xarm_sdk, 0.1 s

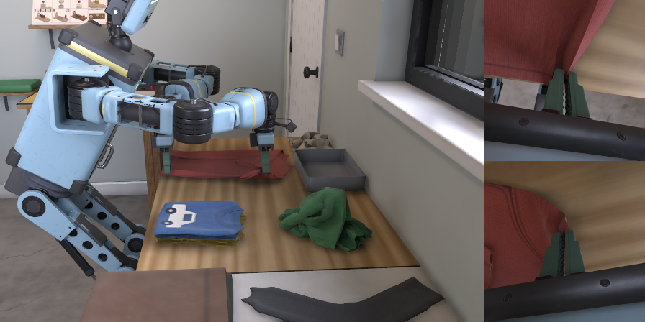R 574 -193 55, 4 -6 -100, -1 -100 6, 5. L 262 -110 27, 0 -9 -100, 0 -100 9, 5. Base. Camera 415 -1544 602, 6 93 -36, 100 -6 0
right.set_servo_cartesian([574.0, -193.0, 54.5, 176.6, -2.2, -0.5])
right.set_gripper_position(35)
left.set_servo_cartesian([261.8, -110.2, 26.9, 174.7, -0.3, -0.1])
left.set_gripper_position(39)
base.move(0.0, 0.0, 0.0)

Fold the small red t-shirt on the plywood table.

right.set_servo_cartesian([573.4, -180.3, 72.8, 174.5, -3.1, -0.6])
right.set_gripper_position(52)
left.set_servo_cartesian([261.7, -105.1, 33.5, 172.0, -0.1, -0.1])
left.set_gripper_position(53)
